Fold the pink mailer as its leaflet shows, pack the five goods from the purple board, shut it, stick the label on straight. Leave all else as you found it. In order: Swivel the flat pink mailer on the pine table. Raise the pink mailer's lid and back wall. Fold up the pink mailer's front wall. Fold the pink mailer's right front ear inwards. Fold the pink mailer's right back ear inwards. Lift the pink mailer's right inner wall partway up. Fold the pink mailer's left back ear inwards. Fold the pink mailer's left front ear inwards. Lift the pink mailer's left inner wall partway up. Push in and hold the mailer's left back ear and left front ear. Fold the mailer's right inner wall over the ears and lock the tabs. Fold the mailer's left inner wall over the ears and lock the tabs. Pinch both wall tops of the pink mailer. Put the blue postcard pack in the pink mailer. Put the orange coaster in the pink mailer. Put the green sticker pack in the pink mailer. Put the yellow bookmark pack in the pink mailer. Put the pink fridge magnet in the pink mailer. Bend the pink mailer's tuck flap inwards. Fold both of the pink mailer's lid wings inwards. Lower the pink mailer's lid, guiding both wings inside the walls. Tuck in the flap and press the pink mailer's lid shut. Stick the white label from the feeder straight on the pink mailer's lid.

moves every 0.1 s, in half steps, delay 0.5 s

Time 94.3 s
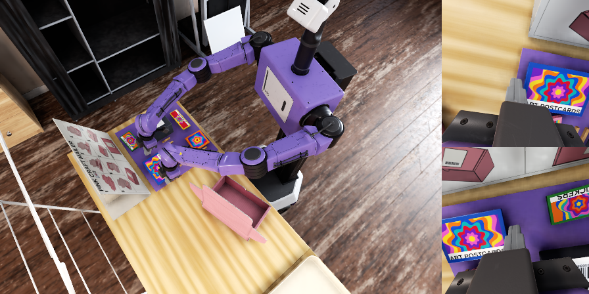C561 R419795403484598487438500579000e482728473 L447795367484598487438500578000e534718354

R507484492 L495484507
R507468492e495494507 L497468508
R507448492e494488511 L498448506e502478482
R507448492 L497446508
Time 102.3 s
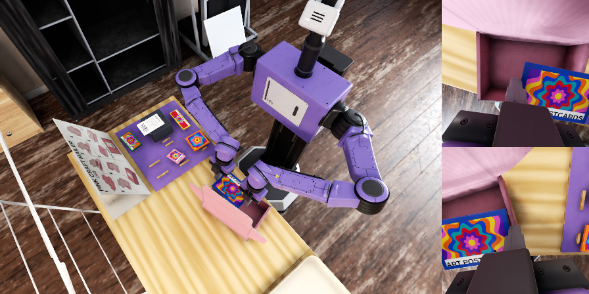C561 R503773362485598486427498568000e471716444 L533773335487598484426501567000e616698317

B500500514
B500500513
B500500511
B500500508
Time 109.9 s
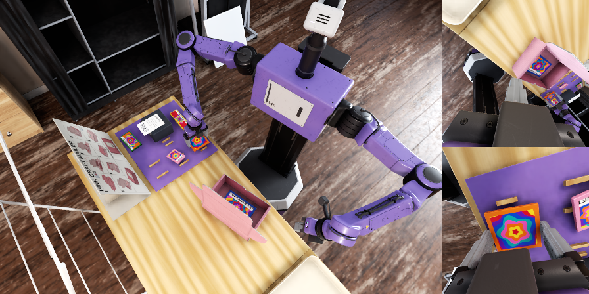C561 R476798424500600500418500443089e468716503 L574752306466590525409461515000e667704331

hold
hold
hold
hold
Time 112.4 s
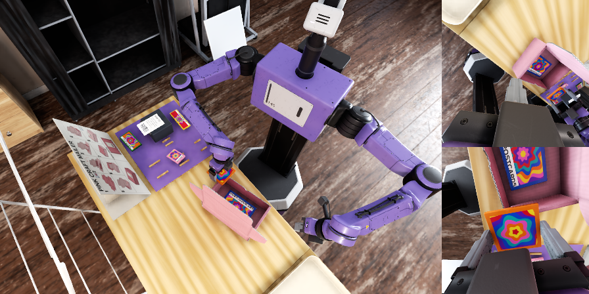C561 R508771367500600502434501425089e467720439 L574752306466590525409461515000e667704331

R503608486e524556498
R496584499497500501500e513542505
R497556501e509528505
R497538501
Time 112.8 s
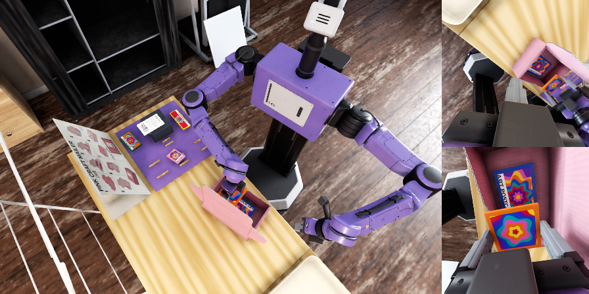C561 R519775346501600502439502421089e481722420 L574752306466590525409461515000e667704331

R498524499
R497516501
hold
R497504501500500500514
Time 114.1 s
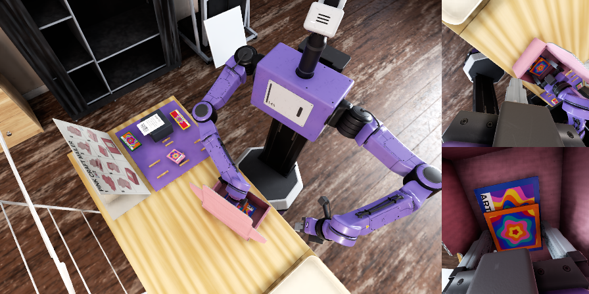C561 R522799341500600501439500421094e489734417 L574752306466590525409461515000e667704331

R456382540e446440534
R423410564e430452562
R395448582e423476587
R380476589e425488605
R374494594502502501500e435500613
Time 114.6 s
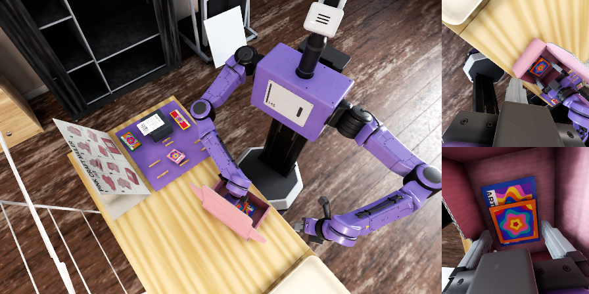C561 R522789341500600500439500421094e486730417 L574753306466590526409461515000e667704331

R374500594502504501482e445500616
R376500594e455500616
R376500594503504499500e465496613
R376502594503506499500e474494612
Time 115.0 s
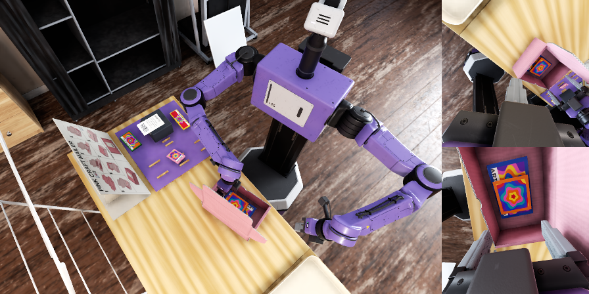C561 R511772350500600499439499421094e475722427 L574753306466590526409461515000e667705331

R374502594e483496610
R374500594500506500500e490494607
R374500594500506500500e497494594
R376500594502506501500e501490587
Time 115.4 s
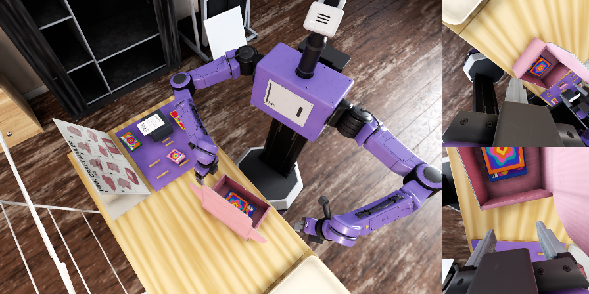C561 R488771366500600499438499422076e464722447 L574752306466590525409461515000e667704331

R377500592502506501500e505490576
R377500592e508490568
R375500592499506502500e509492558
R377500592
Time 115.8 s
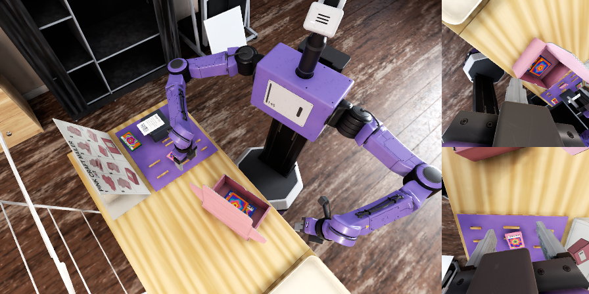C561 R466771383501600500436500423076e461721467 L574752306466590525409461515000e667704331

R375500592501506503500
R373500589502506501500
R370500582500506500500
R364500569499506502500e492506474
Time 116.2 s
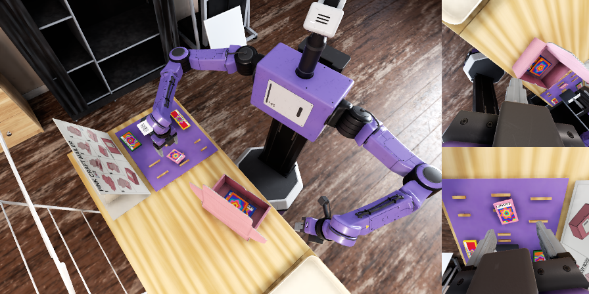C561 R444771399501600500433500426076e461719481 L574752306466590525409461515000e667704331

R361506551499506502500e491516446
R376538533e489522422
R403570517501504503500e492526414
R440584507
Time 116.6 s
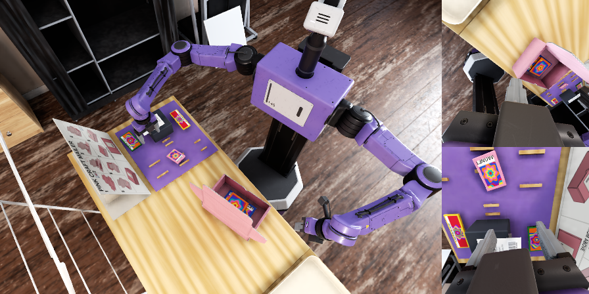C561 R422771415500600500431500428076e462717488 L574752306466590525409461515000e667704331

R475572500
R494544498
R501520498
hold
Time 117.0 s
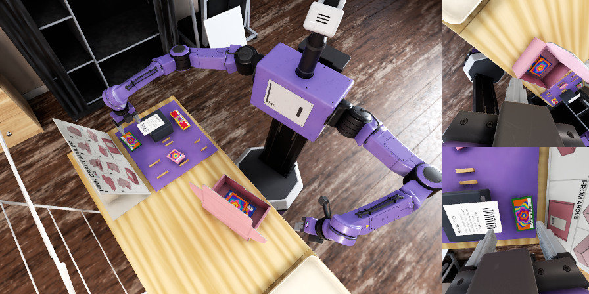C561 R398773426501600499428501430076e461719481 L574752306466590525409461515000e667704331

hold
hold
hold
hold
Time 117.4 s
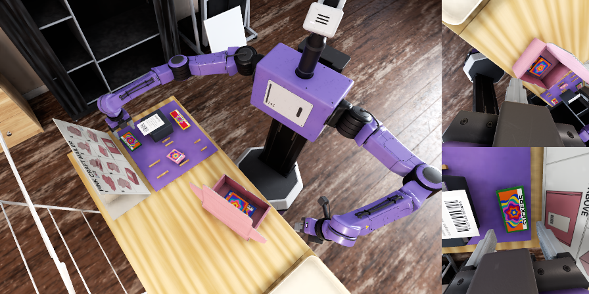C561 R391786427501600500428501431076e461723472 L574753306466590525409461515000e667704331

hold
R501500498
hold
hold
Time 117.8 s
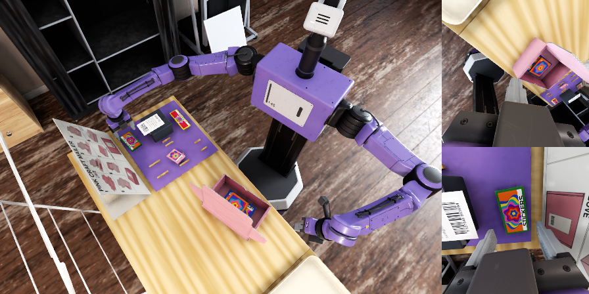C561 R391786426500600500428500431076e461723472 L574752306466590525409461515000e667704331

R511528493483502483500
R519556488468502470500
R519566488469502472500
R512552491
R506530496
R505516498
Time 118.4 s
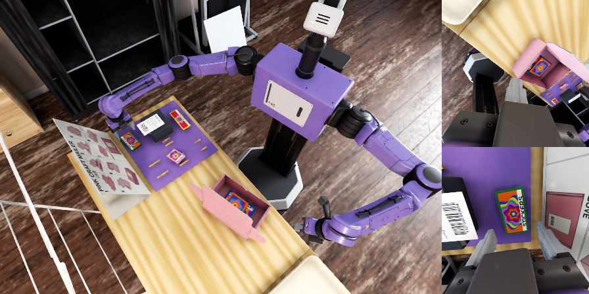C561 R391786426500600500428500431076e461723472 L574752306466590525409461515000e667704331

hold
R500502500500500500475
R498502499
hold
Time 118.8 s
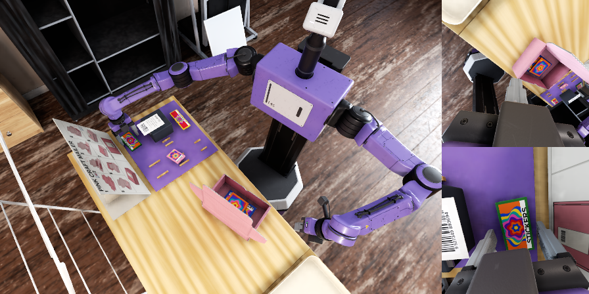C561 R393796424514598485427500432076e462727465 L574752306466590525409461515000e667704331

hold
R500500500
R499490502
R496478505
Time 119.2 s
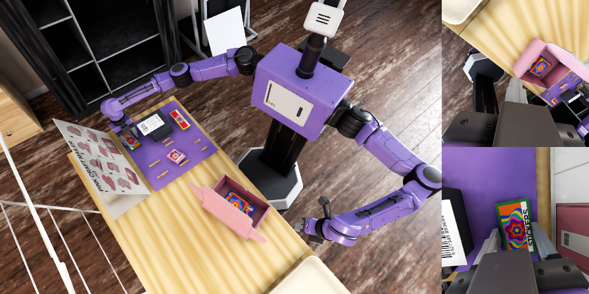C561 R394798424514598485427500432051e462728465 L574752306466590525409461515000e667704331

R492454506
R487438506
R490448505
hold
R499494502
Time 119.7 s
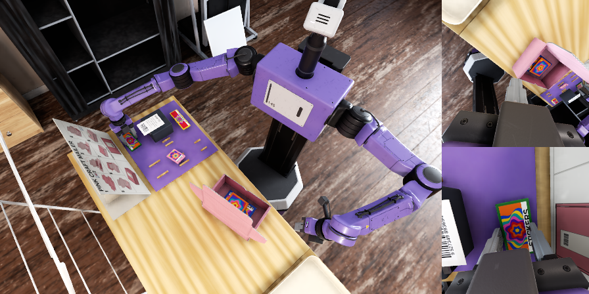C561 R394798424514598485427500432051e462728465 L574752306466590525409461515000e667704331

hold
hold
R501488503500500500525
R502476507
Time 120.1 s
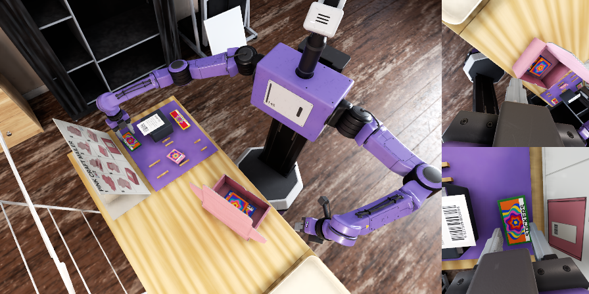C561 R392789425514598485427500432051e461724466 L574752306466590525409461515000e667704331

R502476507
R501488504
hold
hold
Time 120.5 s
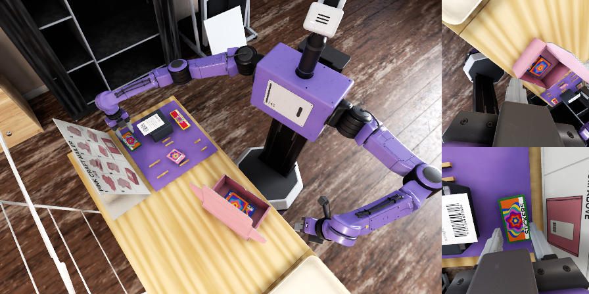C561 R392788425514598485427500432051e461723466 L574752306466590525409461515000e667704331

hold
hold
hold
R502534494504504501500
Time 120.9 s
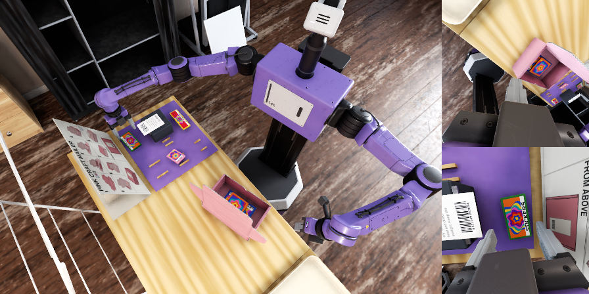C561 R392785426514598485427500432076e461722469 L574752306466590525409461515000e667704331

R504566489506506502500e509530475
R507576487
R505558491
R503534497
R503520499
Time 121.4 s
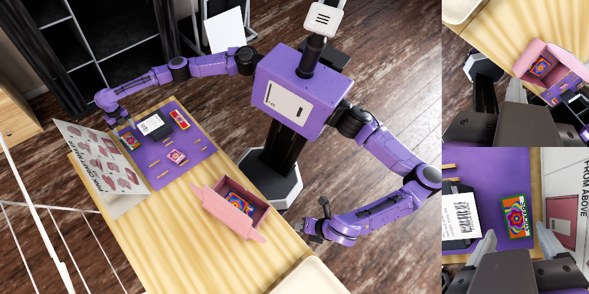C561 R392785426514598485427500432076e461722468 L574752306466590525409461515000e667704331

hold
hold
hold
R500500500500500500475
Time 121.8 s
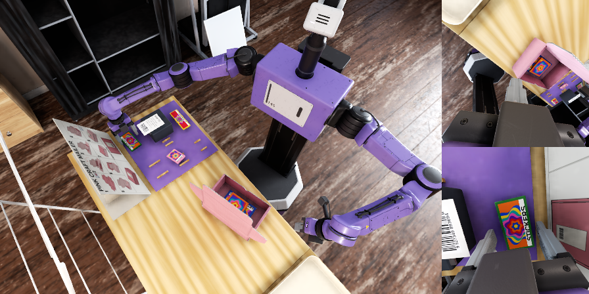C561 R393796424513598487425501434076e462727464 L574753306466590525409461515000e667705331

hold
hold
hold
R500498500
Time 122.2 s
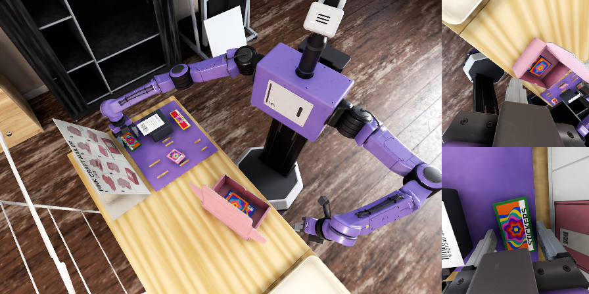C561 R393798424513598487425501434076e462728463 L574752306466590525409461515000e667704331

R499490502
R497476503500500500490
R494454506
R492438510
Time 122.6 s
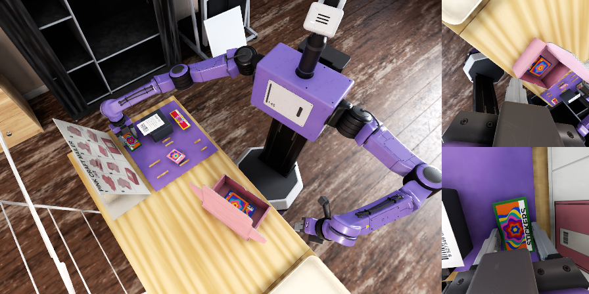C561 R393798424513598487425501434059e462728463 L574752306466590525409461515000e667705331

R493448508
R499472504
hold
hold
R500500500
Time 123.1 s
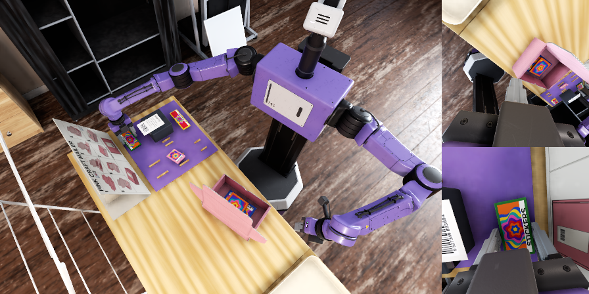C561 R393795424513598487425501434059e462727464 L574752306466590525409461515000e667704331

hold
hold
R500468500
R504436499
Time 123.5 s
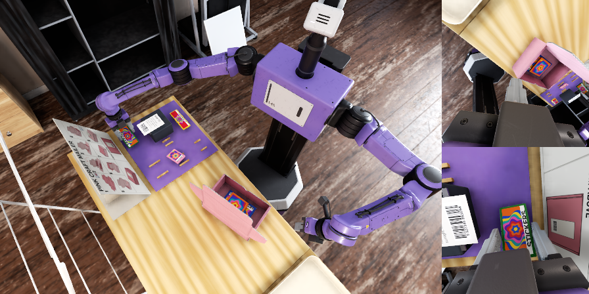C561 R392788425513598487425501434059e461724466 L574752306466590525409461515000e667705331

R528408499
R562406498e505478601
R603432491500496500500e515488620
R630466480499494497500
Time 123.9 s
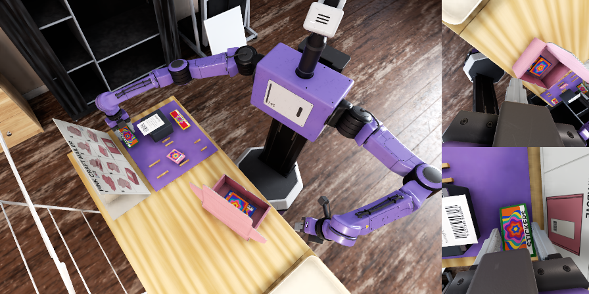C561 R392788425513598487425501434059e461724466 L574752306466590525409461515000e667704331

R640492456499492496500
R639502436500492494500
R612502433499494496500
R568500456
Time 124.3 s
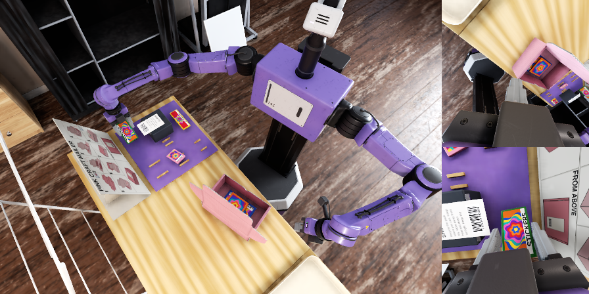C561 R396775425512598487425500434059e461720477 L574753306466590526409461515000e667704331

hold
R505502498499500497503
R500502500
hold
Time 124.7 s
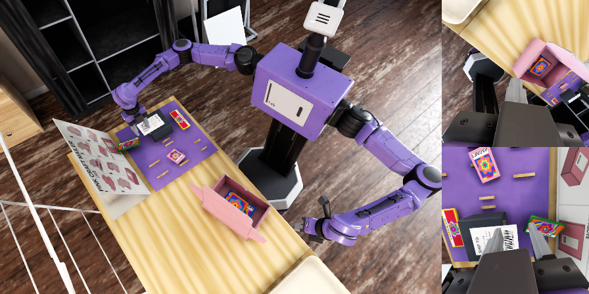C561 R419771419512598487428500431049e464718492 L574752306466590525409461515000e667704331

hold
R476498502502482505520
R447498505503460510524
R415496506505436515500
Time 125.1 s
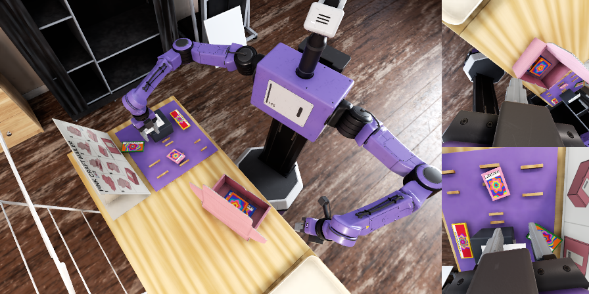C561 R427771413513598487428500430052e464718492 L574752306466590525409461515000e667704331

R396498506507422517500
R387506507508414520500
R391518509508414520500e491518416
R417548507507428517500e499526436
